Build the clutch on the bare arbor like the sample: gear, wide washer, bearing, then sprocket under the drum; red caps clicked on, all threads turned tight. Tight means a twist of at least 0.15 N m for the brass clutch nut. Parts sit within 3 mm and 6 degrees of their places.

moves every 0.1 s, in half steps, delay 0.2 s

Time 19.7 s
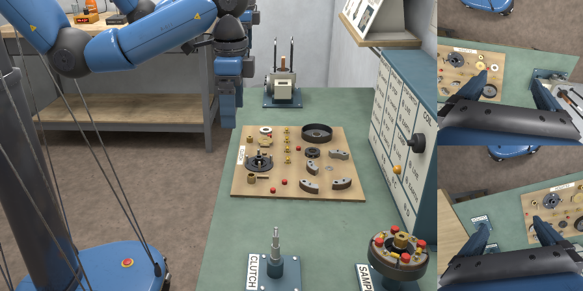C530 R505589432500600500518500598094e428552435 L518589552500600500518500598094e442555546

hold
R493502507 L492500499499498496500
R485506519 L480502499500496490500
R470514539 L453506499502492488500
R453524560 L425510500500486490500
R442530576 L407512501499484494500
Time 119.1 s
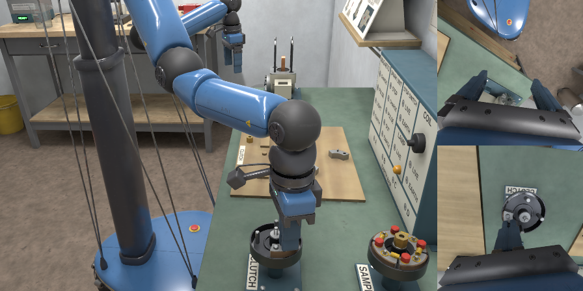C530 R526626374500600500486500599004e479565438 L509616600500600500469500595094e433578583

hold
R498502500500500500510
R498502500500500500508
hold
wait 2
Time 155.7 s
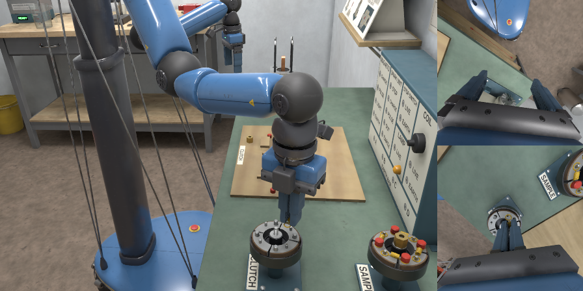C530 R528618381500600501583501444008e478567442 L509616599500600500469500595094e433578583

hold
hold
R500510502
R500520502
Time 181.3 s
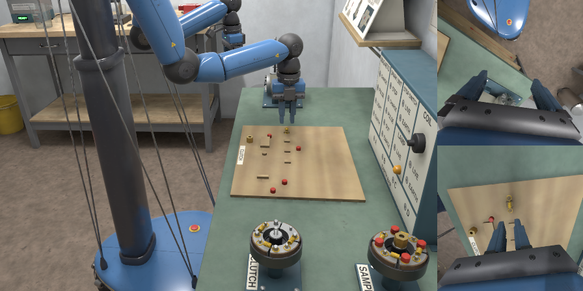C530 R548636523500600499600500494021e474578494 L509616600500600500469500595094e433578583

R501512504
hold
hold
R500500500
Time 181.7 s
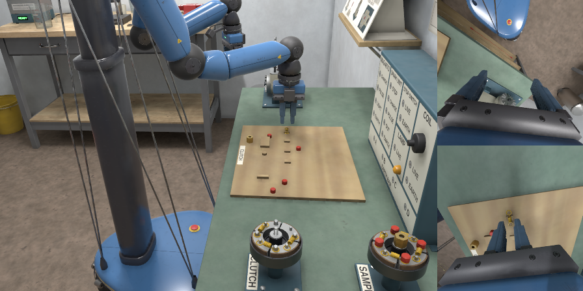C530 R549640528499600500600501491021e477577496 L509616600500600500469500595094e433578583

hold
hold
hold
R500508500500504500500
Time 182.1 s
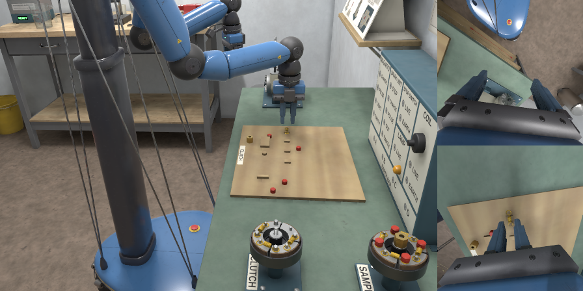C530 R549640528500600500600500491021e477577496 L509616600500600500469500595094e433578583

R498520500500506500500
R498526500500506500500
R500528500
R500522500
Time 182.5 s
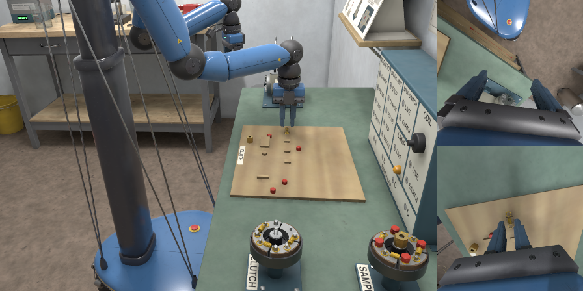C530 R549643528500600500599500488021e477577496 L509616600500600500469500595094e433578583

R500514500
hold
hold
R500500500500500500487
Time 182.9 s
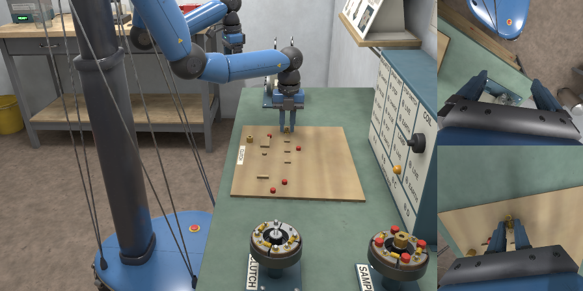C530 R549647528500600500599500487021e477577496 L509616600500600500469500595094e433578583

R498500500
hold
hold
hold
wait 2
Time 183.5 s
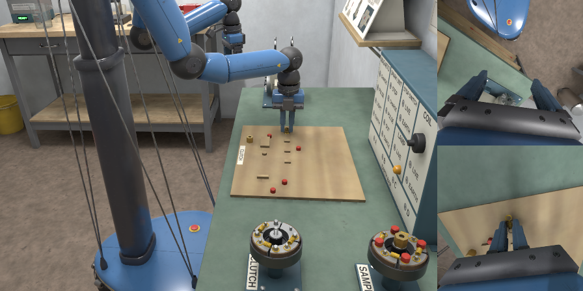C530 R549647529500600500599500487008e477577496 L509616600500600500469500595094e433578583

hold
R500484500
R500466498
R498448486500496500500
R495440466500492500500
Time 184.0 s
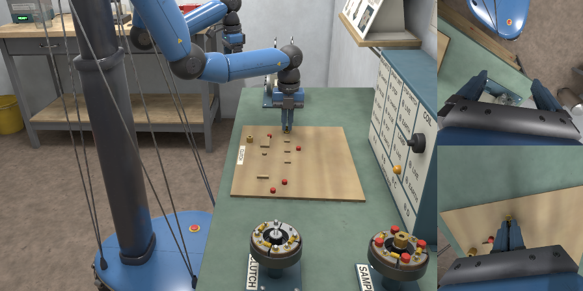C530 R549645529500600500599500487008e477577496 L509616600500600500469500595094e433578583

R489460435500486500500
R485486405500478500500
R482498391500474500500
R482500391500474500500
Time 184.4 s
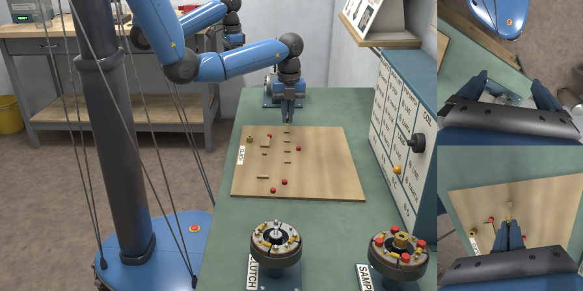C530 R548635518500600500600500495008e473579492 L509616600500600500469500595094e433578583

R483500393498474500500
R483498393498474500500
R483498393498476500500
R481500394498476500500
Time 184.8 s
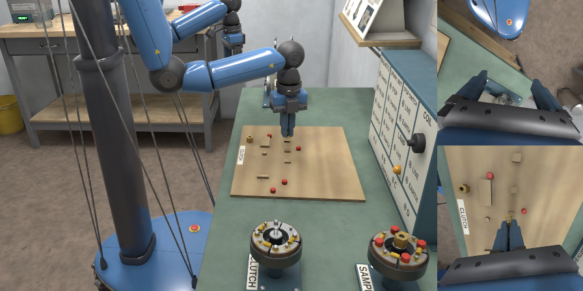C530 R544635494500600500599500516008e465581485 L509616600500600500469500595094e433578583

R482500391500474500500
R482500391500474500500
R482498391498474500500
R483496393498474500500
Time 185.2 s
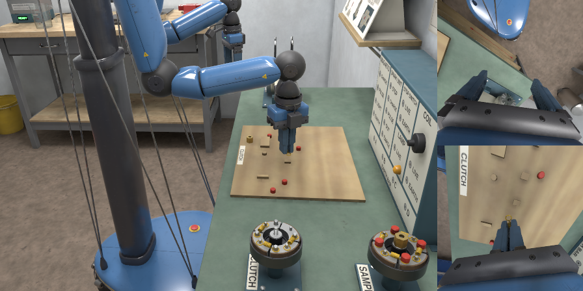C530 R540635470500600501594499534008e461582481 L509616600500600500469500595094e433578583

R485492393498474500500
R485484393498476500500
R483472395498476500500
R484464399498476500500
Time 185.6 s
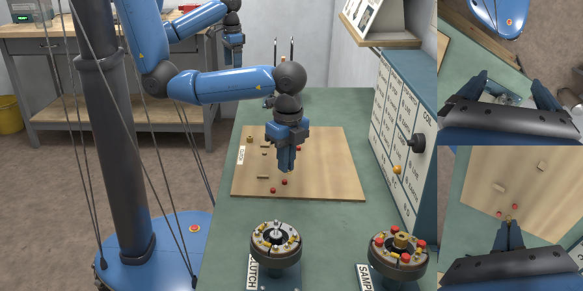C530 R536633446500600501585500552008e462582477 L509616600500600500469500595094e433578583

R486454401498478500500
R484450403498478500500
R485452405500476500500
R484458403500476502500
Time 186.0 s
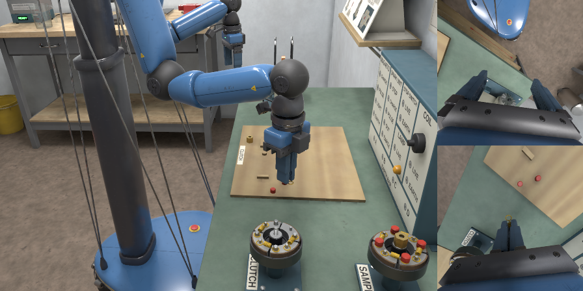C530 R532625424500600500575500567008e466580470 L509616600500600500469500595094e433578583

R486472399498478500500
R484488401498478500500
R486498415500484500500
R489504431500490500500
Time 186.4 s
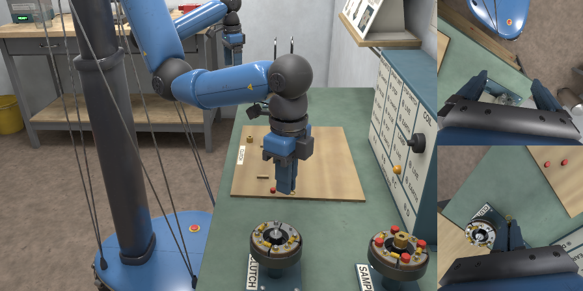C530 R529617402500600500562500579008e472576458 L509616600500600500469500595094e433578583

R492506453498496500500
R495504470
R498500486
hold
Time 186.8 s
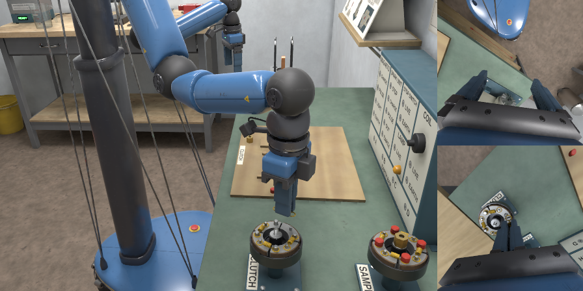C530 R527618389500600501556500583008e475572449 L509616599500600500469500595094e433578583

R500498500
hold
R500502500
R500510500
R500518502
R500522502
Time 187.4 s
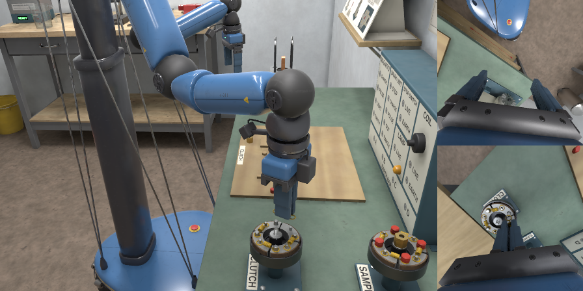C530 R526618387500600500556500583008e476571448 L509616600500600500469500595094e433578583

R500520502
R500516500
R498512500
R498510500
